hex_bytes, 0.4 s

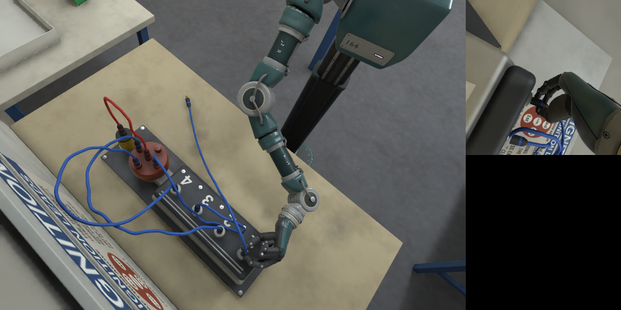R 130 772 69, -97 9 -23, 22 -10 -97, 9, tips 14 33 124, 29 56 125, 7 59 124, -10 43 56, -22 42 51. Base. Camera 930, 11 90 42, 99 -12 0

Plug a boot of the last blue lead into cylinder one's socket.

8777E18137F6866872FFF8008008007F57FF809800800800800800800800800800800800800
